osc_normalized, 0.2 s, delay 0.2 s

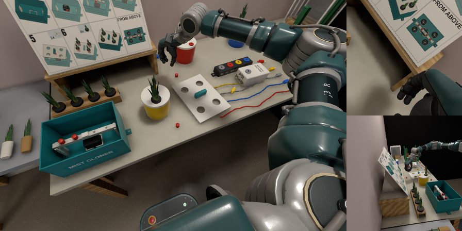R 637 -213 130, -1 0 -100, 89 45 -1, 23, tips 15 28 125, 24 66 125, 6 65 126, -10 40 66, -22 39 59. Base. Head -22 57. Camera 118 -30 558, 50 -20 -84, -37 -93 0

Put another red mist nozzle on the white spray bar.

[0.045, -0.092, -0.201, 0.002, -0.003, -0.013, 0.52, 0.000, 0.000, 0.000, 0.000, 0.000, 0.000, 0.000, 0.000, 0.000, 0.000, 0.000, 0.000, 0.000, 0.000, 0.000, 0.000, 0.000, 0.000, 0.000, 0.000]
